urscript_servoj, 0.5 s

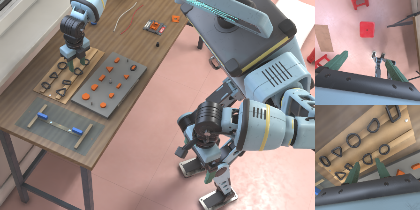R joints 123 54 -106 91 -89 76 -73, 548 -354 54, -1 0 -100, -94 -33 1, 46. L joints 12 123 33 112 122 -87 36, 429 364 306, 0 0 -100, 0 -100 0, 110. Torso joints 339. Base. Camera 919 911 1456, -32 -53 -78, -89 44 7
servoj([2.1541, 0.9489, -1.8494, 1.5847, -1.5481, 1.3264, -1.2749]) # right
rq_move(149) # right
servoj([0.2039, 2.1387, 0.5837, 1.9488, 2.1239, -1.5238, 0.6280]) # left
rq_move(0) # left
set_torso([0.339])
set_base([0.000, 0.000, 0.0000])

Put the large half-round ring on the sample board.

servoj([2.1357, 0.9416, -1.8940, 1.5846, -1.5657, 1.2543, -1.2648]) # right
servoj([0.2079, 2.1389, 0.5853, 1.9473, 2.1261, -1.5276, 0.6276]) # left
set_torso([0.337])
